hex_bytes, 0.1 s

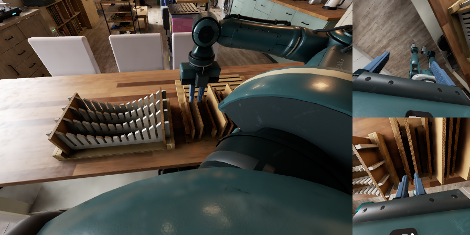R 67 317 369, 0 100 0, 99 0 11, 17. L -376 175 -50, 0 100 0, 70 -1 72, 110. Base. Head -46 49. Camera 470, 0 75 66, 100 0 0

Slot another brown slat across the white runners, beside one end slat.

7E98FD822800800800D90800800800800800800000800800800800800
